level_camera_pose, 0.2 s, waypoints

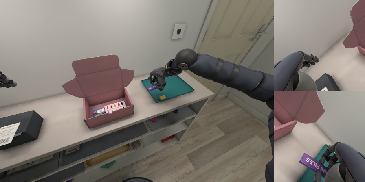R 100 359 418, 1 100 1, -57 0 82, 10, tips 18 30 106, 18 64 108, 6 45 63, -10 42 56, -22 41 51. L -392 207 202, 0 100 0, 25 0 -97, 96, tips 15 12 123, 21 -106 124, 4 -106 125, -13 -107 122, -28 -104 102. Base. Head -5 43. Camera 1271, 0 68 73, 100 0 0
R525590354501600501443500582010t500500500i500500500m500500500r500500500l500500500 L402552300500600500525500403096t500500500i500500500m500500500r500500500l500500500 B500500500 E500500

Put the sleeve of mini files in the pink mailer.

R514590348501600500449500586000t500506498i501494498l501499501
